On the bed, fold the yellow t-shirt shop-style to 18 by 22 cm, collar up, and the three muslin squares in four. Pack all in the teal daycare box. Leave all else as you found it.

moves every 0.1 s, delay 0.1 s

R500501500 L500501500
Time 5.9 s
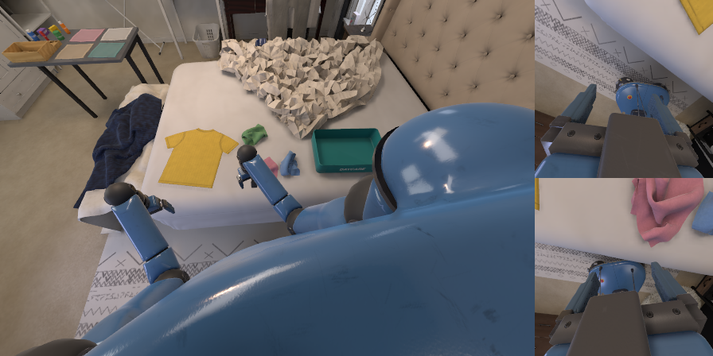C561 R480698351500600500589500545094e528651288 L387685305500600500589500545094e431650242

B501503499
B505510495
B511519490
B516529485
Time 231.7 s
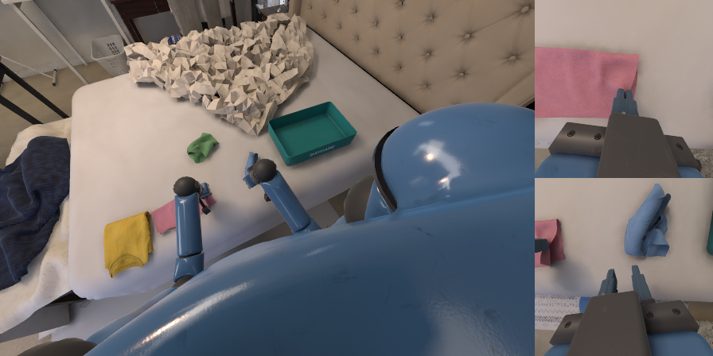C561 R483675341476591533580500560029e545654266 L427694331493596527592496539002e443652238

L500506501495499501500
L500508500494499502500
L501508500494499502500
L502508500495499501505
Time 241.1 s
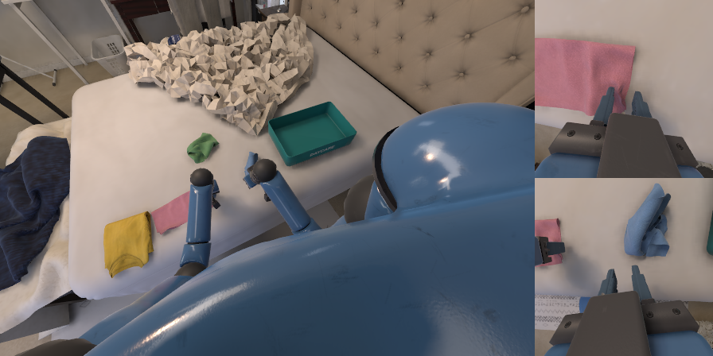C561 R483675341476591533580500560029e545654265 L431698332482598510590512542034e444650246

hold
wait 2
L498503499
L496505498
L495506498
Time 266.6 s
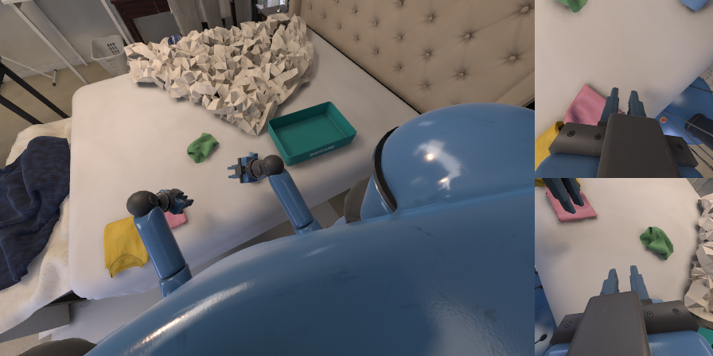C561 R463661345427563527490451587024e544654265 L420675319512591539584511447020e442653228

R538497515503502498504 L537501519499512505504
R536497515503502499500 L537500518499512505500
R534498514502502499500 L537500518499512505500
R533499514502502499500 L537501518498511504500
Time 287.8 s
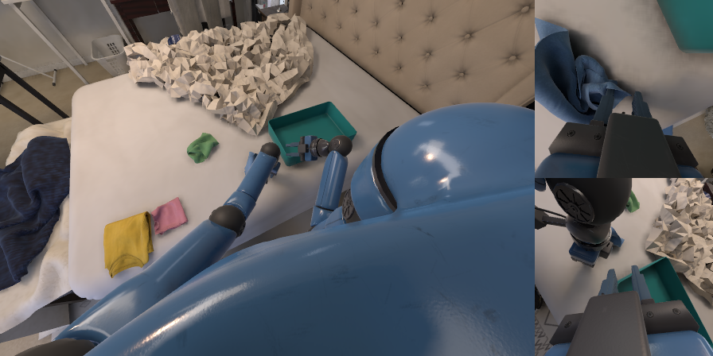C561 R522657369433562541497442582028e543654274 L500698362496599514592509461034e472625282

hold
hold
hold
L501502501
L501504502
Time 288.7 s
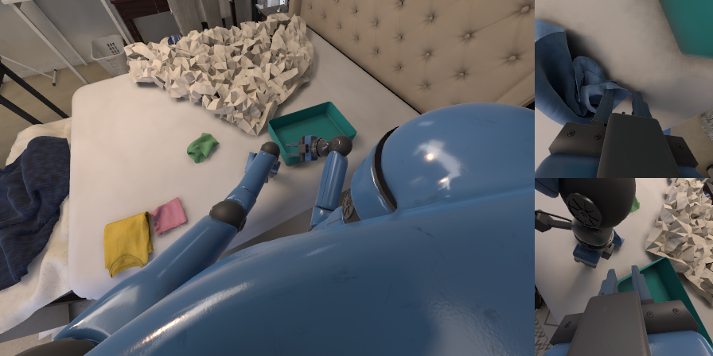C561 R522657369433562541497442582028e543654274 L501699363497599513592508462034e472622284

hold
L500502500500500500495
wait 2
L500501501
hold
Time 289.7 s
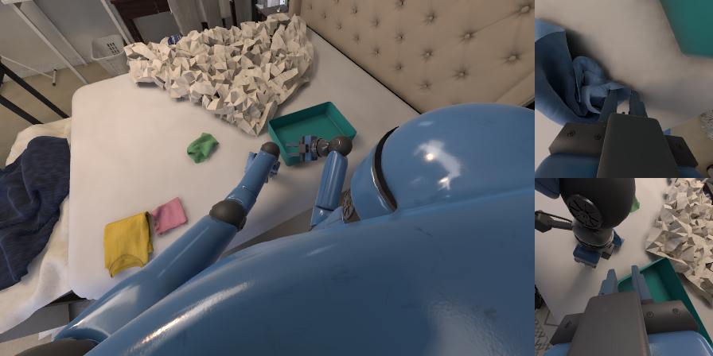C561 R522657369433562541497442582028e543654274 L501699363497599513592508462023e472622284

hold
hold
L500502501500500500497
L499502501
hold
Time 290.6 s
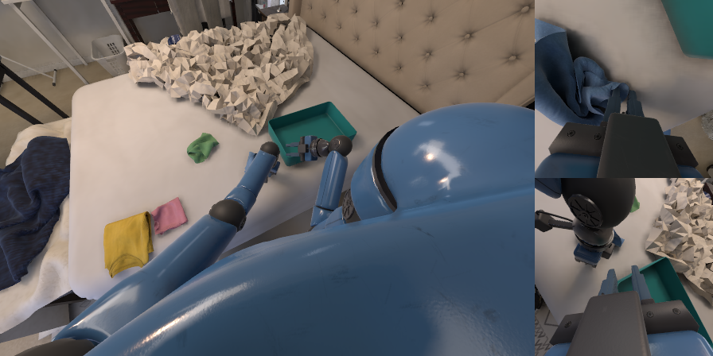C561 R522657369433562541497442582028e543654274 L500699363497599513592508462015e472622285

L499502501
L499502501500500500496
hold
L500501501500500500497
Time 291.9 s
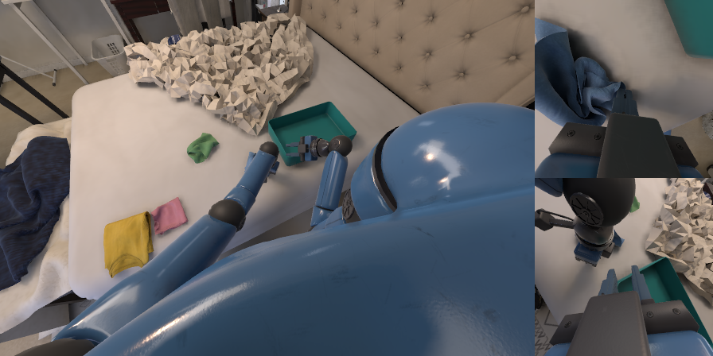C561 R522657369433562541497442582028e543654274 L500699364497599513592508462002e472622285

L500502501500500500495
hold
L499501500
hold
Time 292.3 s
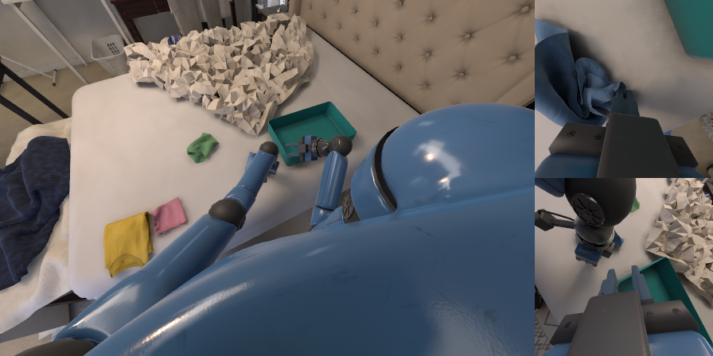C561 R522657369433562541497442582028e543654274 L500700364497599513592508462004e472622285

hold
hold
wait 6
L500497501502501500500
L499491500504501500500
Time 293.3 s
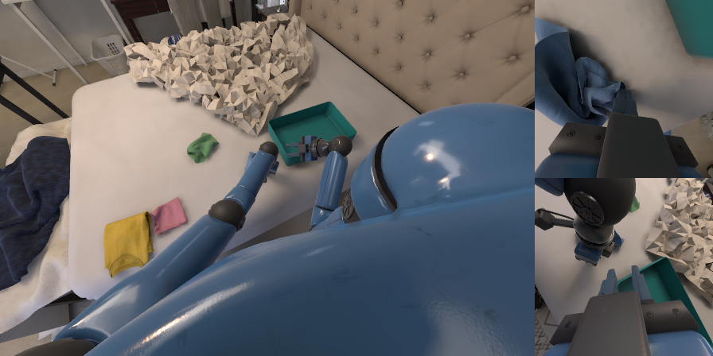C561 R522657369433562541497442582028e543654274 L499699364497599513592508462001e472622285

L498483499507502500500
L496475498509504499500
L495470497511505500500
L493468497512505501500
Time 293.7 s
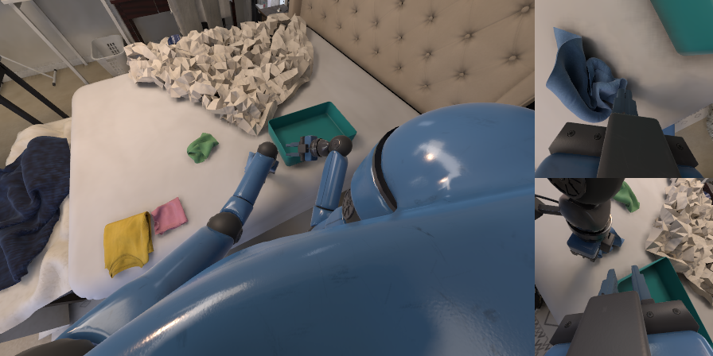C561 R522657369433562541497442582028e543654274 L498692363498597522591511459001e469631276

L492467496511505501500
L491467496510505501500
L489467497510505501500
L487468497510506501500
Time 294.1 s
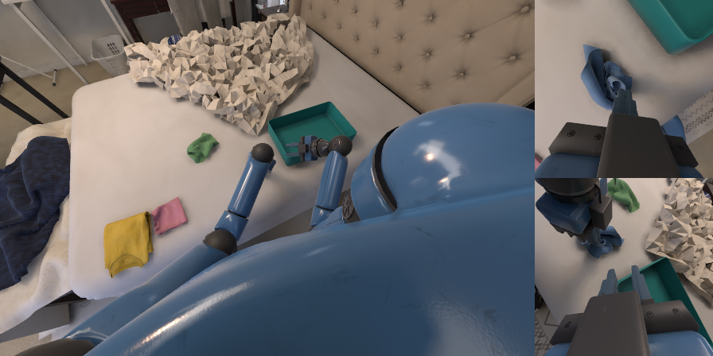C561 R522657369433562541497442582028e543654274 L495677362499592539587519455001e465639267

L486468496510506502500
L485468496510505502500
L485469496509505502500
L485470496508505502500
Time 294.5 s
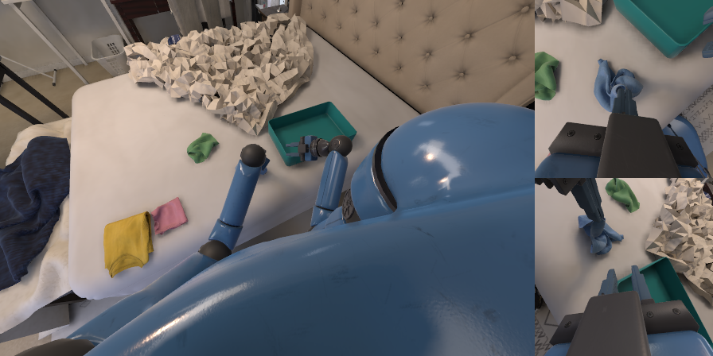C561 R522657369433562541497442582028e543654274 L489662360502585552583528452001e461643260

L484470496508505503500
L483470496508505503500
L483471495507505503500
L482471494507505503500
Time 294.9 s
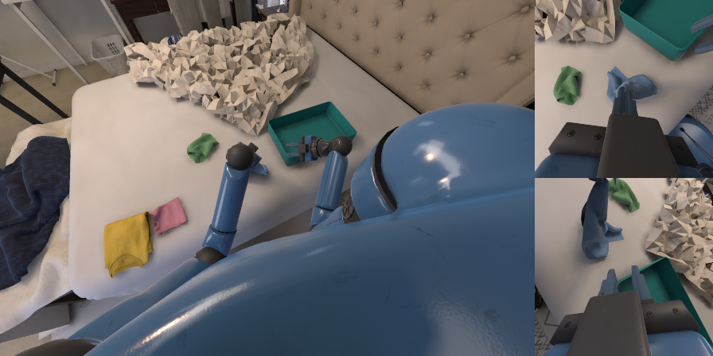C561 R522657369433562541497442582028e543654274 L482648358503578562578537449001e458645257

L481472494507505504500
L480472494506505504500
L480472494506505503500
L479472494507504504500
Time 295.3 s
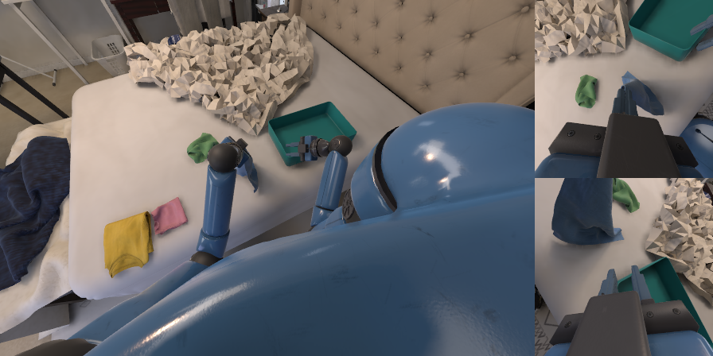C561 R522657369433562541497442582028e543654274 L473635355505572570571546447001e455646256

L479473494506504504500
L479473493506503503500
L480472493506502503500
L480472493506501503500
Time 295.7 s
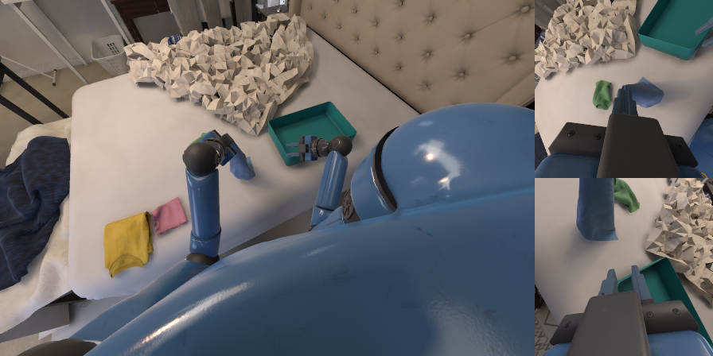C561 R522657369433562541497442582028e543654274 L464622353506565576566555448001e452646257

L480472493506501503500
L480474492506500504500
L481476493506499503500
L484479494505499503500
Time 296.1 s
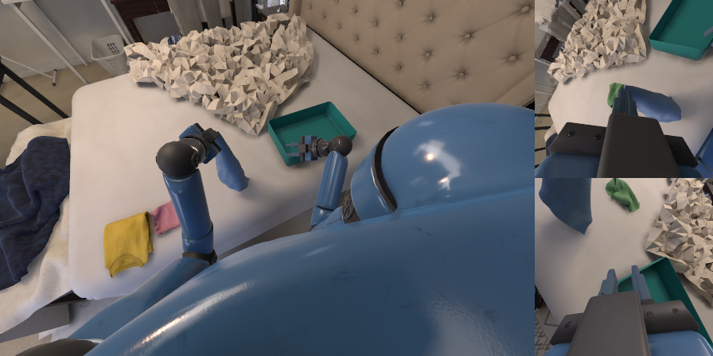C561 R522657369433562541497442582028e543654274 L455609349504558581562563453001e449645260

L488485495504500502500
L493491497503500501500
L497496499
hold
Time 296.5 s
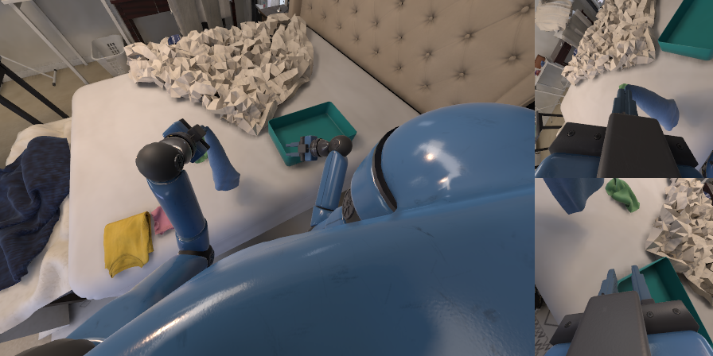C561 R522657369433562541497442582028e543654274 L450602347502553585560567457001e447644262

hold
hold
hold
hold
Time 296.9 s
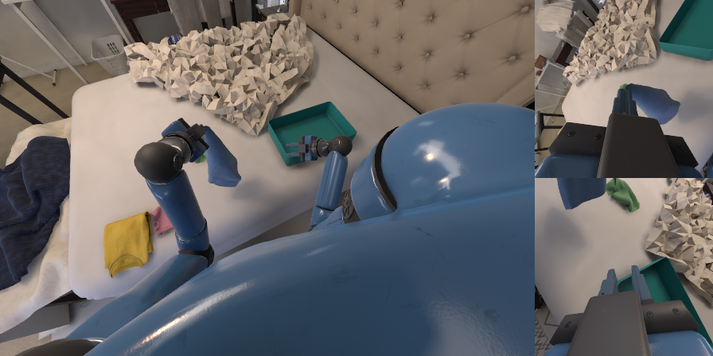C561 R522657369433562541497442582028e543654274 L450602347502552585560567457001e447644262

hold
hold
hold
hold
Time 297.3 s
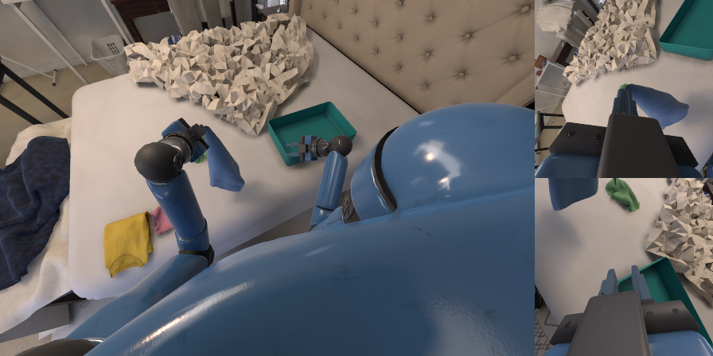C561 R522657369433562541497442582028e543654274 L450602347502552585560567457001e447644262

hold
hold
hold
hold
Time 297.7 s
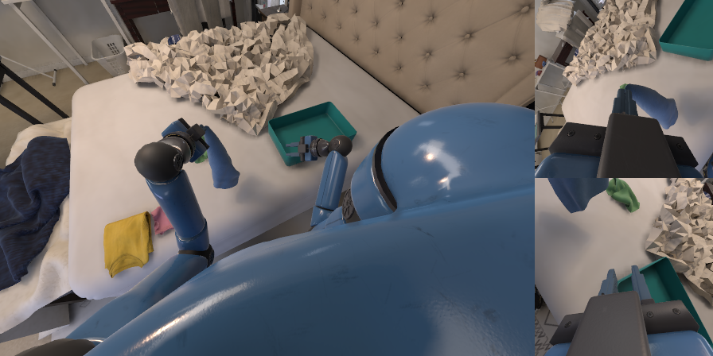C561 R522657369433562541497442582028e543654274 L450602347502552585560567457001e447644262

hold
hold
hold
hold
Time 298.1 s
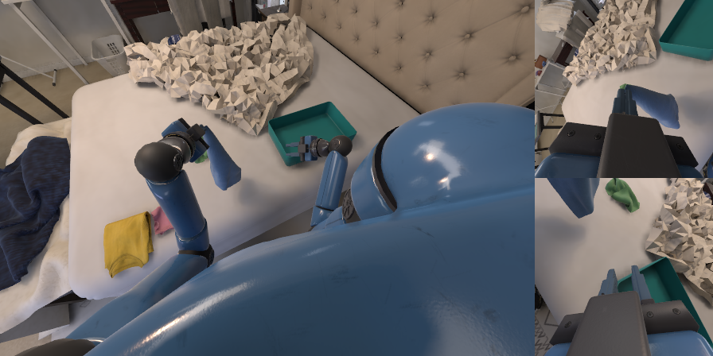C561 R522657369433562541497442582028e543654274 L450602347502552585560567457001e447644262

hold
hold
hold
hold
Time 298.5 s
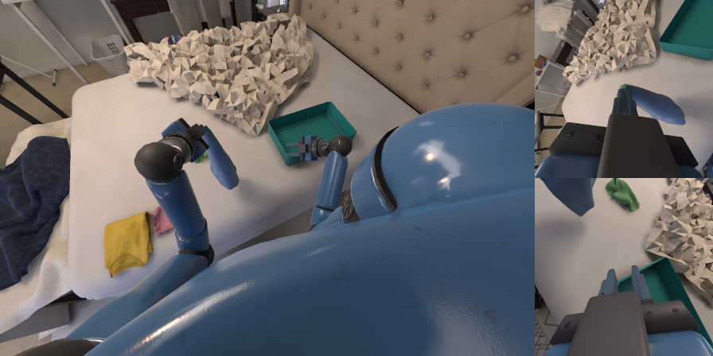C561 R522657369433562541497442582028e543654274 L450602347502552585560567457001e447644262

hold
hold
hold
hold
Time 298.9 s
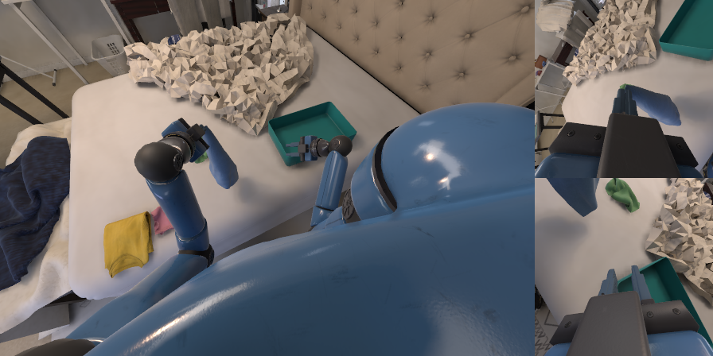C561 R522657369433562541497442582028e543654274 L450602347502552585560567457001e447644262

hold
hold
hold
hold
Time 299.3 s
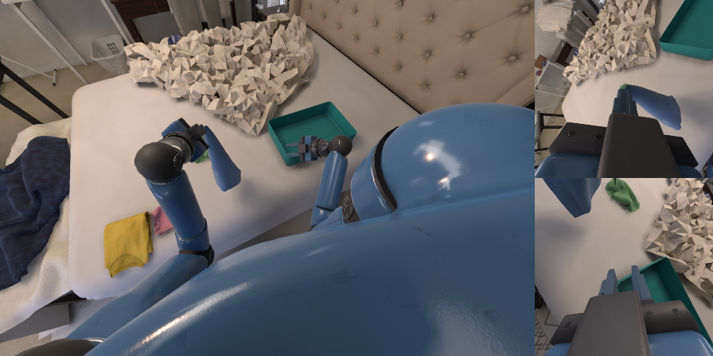C561 R522657369433562541497442582028e543654274 L450602347502552585560567457001e447644262

hold
hold
hold
hold
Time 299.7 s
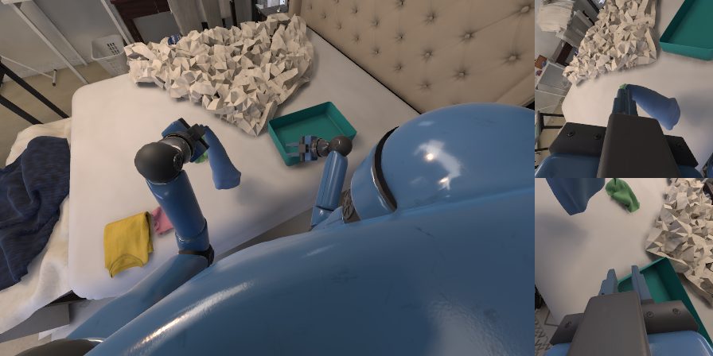C561 R522657369433562541497442582028e543654274 L450602347502552585560567457001e447644262

hold
hold
hold
hold
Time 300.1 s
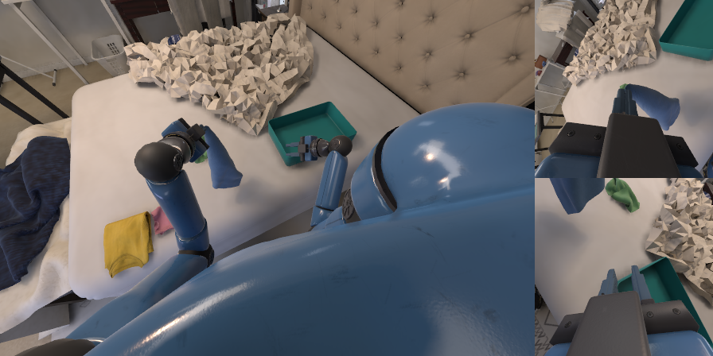C561 R522657369433562541497442582028e543654274 L450602347502552585560567457001e447644262

hold
hold
hold
hold
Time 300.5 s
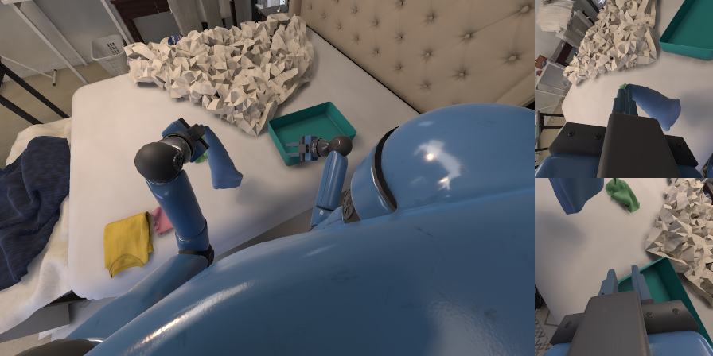C561 R522657369433562541497442582028e543654274 L450602347502552585560567457001e447644262

hold
hold
hold
hold
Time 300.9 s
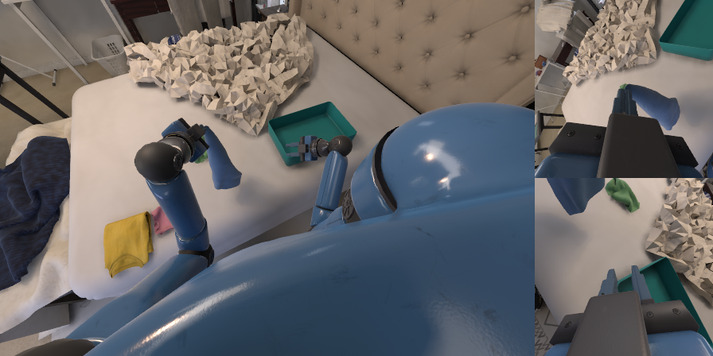C561 R522657369433562541497442582028e543654274 L450602347502552585560567457001e447644262

hold
hold
hold
hold
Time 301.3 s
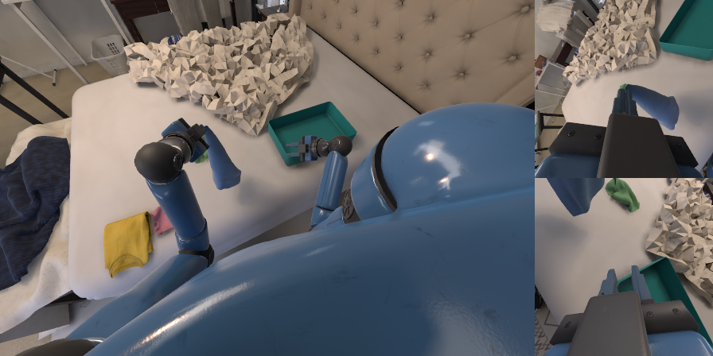C561 R522657369433562541497442582028e543654274 L450602347502552585560567457001e447644262

hold
hold
hold
hold
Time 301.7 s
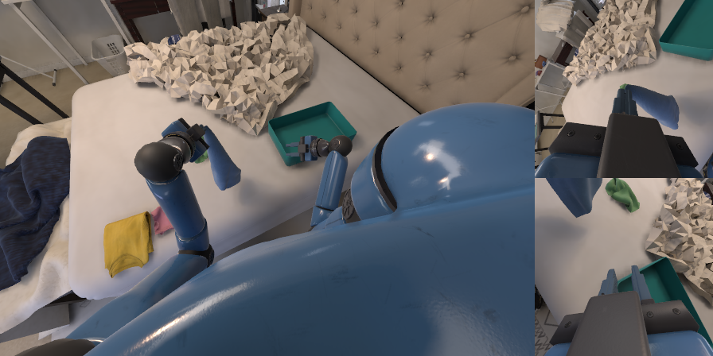C561 R522657369433562541497442582028e543654274 L450602347502552585560567457001e447644262

hold
hold
hold
hold
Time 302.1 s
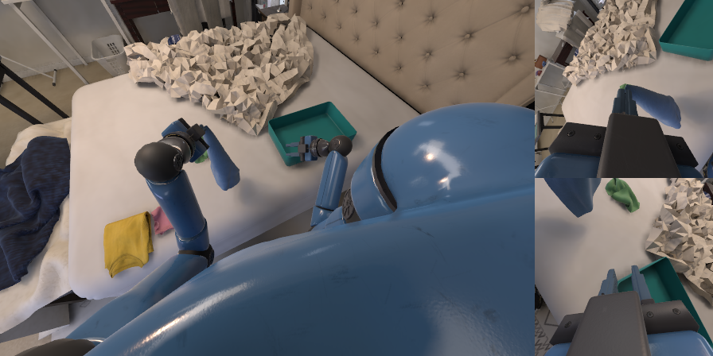C561 R522657369433562541497442582028e543654274 L450602347502552585560567457001e447644262

hold
hold
hold
hold
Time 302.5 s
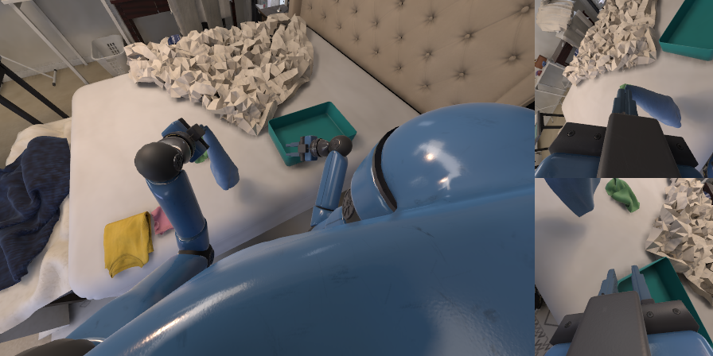C561 R522657369433562541497442582028e543654274 L450602347502552585560567457001e447644262

L501501500500501500500
L503501501500503501500
L507501503500505501500
L510501504500507501500
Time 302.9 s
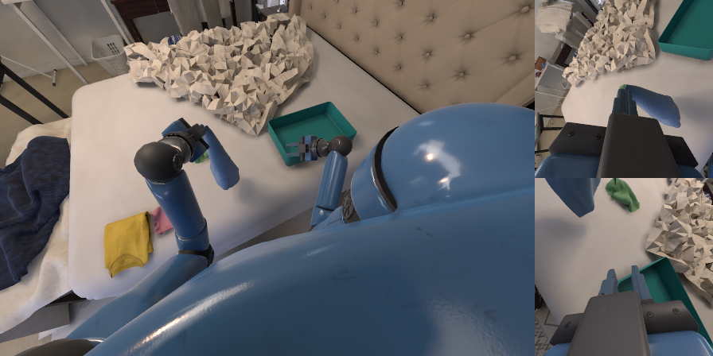C561 R522657369433562541497442582028e543654274 L450602347503553585559568456001e447644262

L512501505500508502500
L513502505500509502500
L513502505500510501500
L512502505500510501500
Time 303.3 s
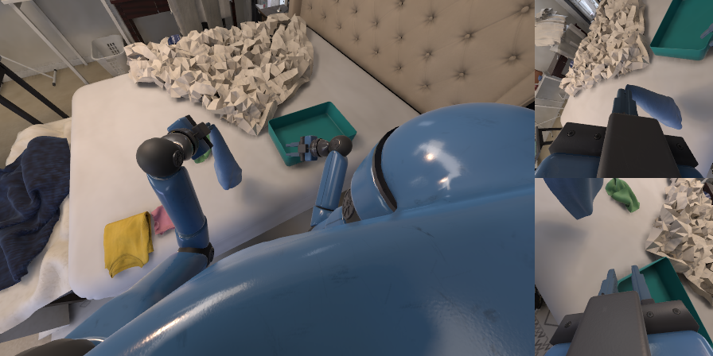C561 R522657369433562541497442582028e543654274 L455602349512553584552569449001e447643263

L513501505501509502500
L513501506501509502500
L514501506500510501500
L513502505500510501500
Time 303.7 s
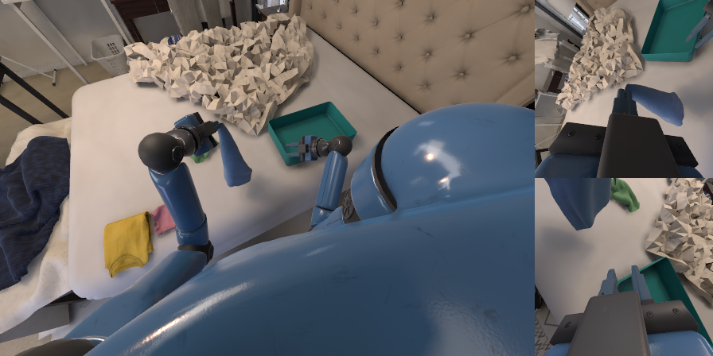C561 R522657369433562541497442582028e543654274 L461602352522553582542570443001e447642265

L513502505500509502500
L513501505500509502500
L513501505500510502500
L513502505500509501500
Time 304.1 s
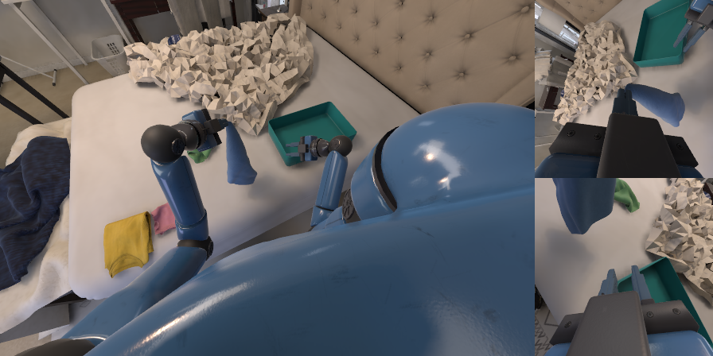C561 R522657369433562541497442582028e543654274 L467602354533554578532571438001e447641268

L513502505500509501500
L513501505500510502500
L513501505501510502500
L513502505501509501500
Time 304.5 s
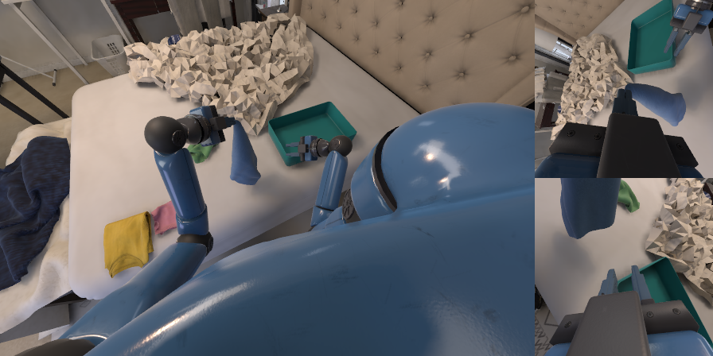C561 R522657369433562541497442582028e543654274 L473602357542555572521572434001e447639271

L513501505500509501500
L513500505500509502500
L512501505500509502500
L510502504500508501500
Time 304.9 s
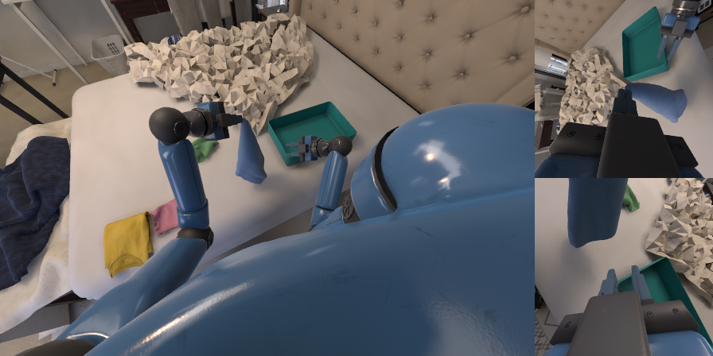C561 R522657369433562541497442582028e543654274 L478603359551555566510573432001e447637274

L507501503500505501500
L504501502500503500500
hold
L501501500
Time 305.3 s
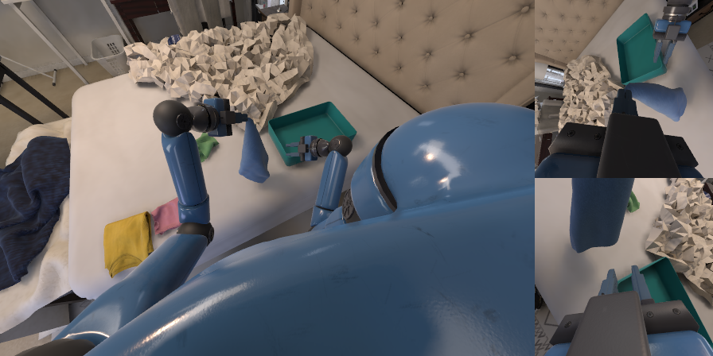C561 R522657369433562541497442582028e543654274 L482603360555556561503573431001e447635276

hold
hold
hold
hold
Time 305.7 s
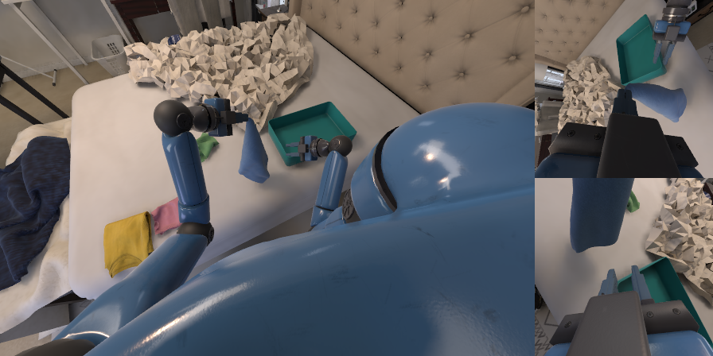C561 R522657369433562541497442582028e543654274 L482603360556556561503573431001e447635276

hold
hold
hold
hold
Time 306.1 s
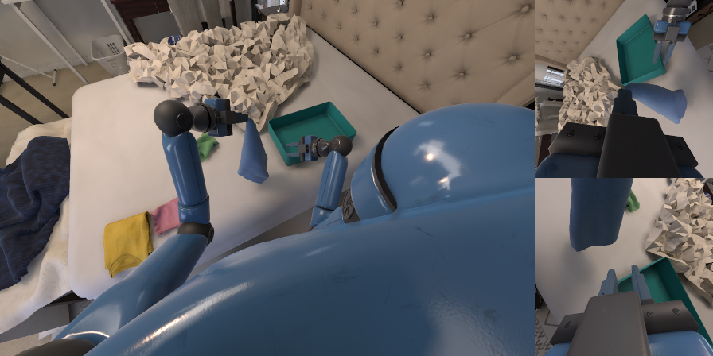C561 R522657369433562541497442582028e543654274 L482603360556556561503573431001e447635276

hold
hold
hold
hold
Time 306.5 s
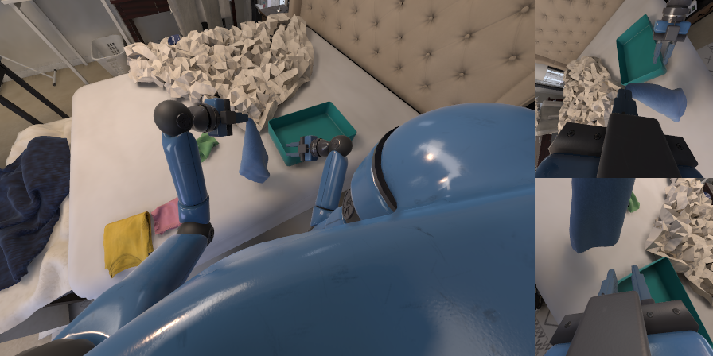C561 R522657369433562541497442582028e543654274 L482603360556556561503573431001e447635276

hold
hold
hold
hold
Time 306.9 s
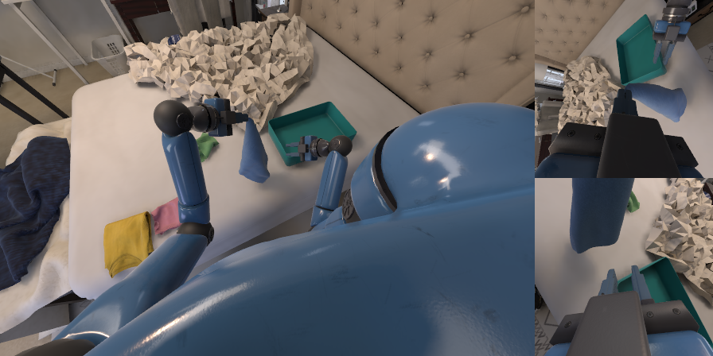C561 R522657369433562541497442582028e543654274 L482603360556556561503573431001e447635276

hold
hold
hold
hold
L499502505500500501500
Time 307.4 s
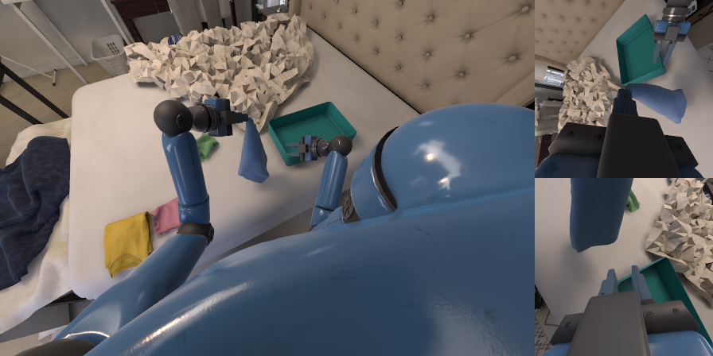C561 R522657369433562541497442582028e543654274 L482603360556556561503573431001e447635276

L498504511
L496506518
L494509522
L494511519499500500500
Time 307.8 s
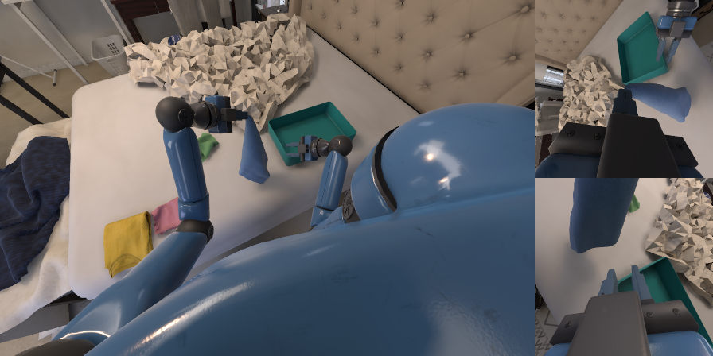C561 R522657369433562541497442582028e543654274 L481604365555557561502573431001e447634278

L494512513499500501500
L494514504
L493516494499499501500
L490518487499498502500
